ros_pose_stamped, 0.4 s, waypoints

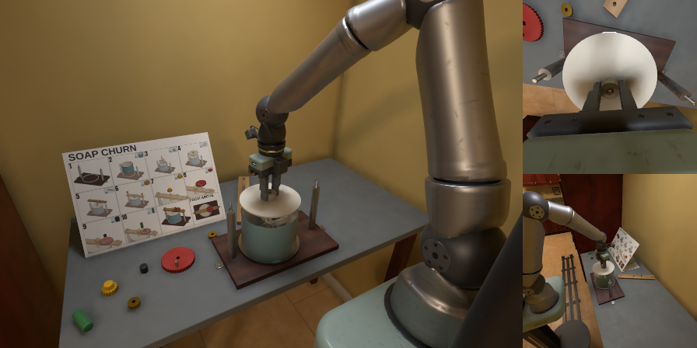R 453 112 992, 0 0 -100, 26 -97 0, 29. Camera -114 441 1401, 78 -41 -47, -46 -89 1
pose: {position: {x: 0.4526, y: 0.1123, z: 0.9915}, orientation: {x: 0.991, y: 0.131, z: 0.001, w: 0.002}}
gripper: {position: 0.0293}

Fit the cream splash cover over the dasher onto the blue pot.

pose: {position: {x: 0.4523, y: 0.1122, z: 0.9657}, orientation: {x: 0.992, y: 0.127, z: 0.000, w: 0.002}}
gripper: {position: 0.0003}
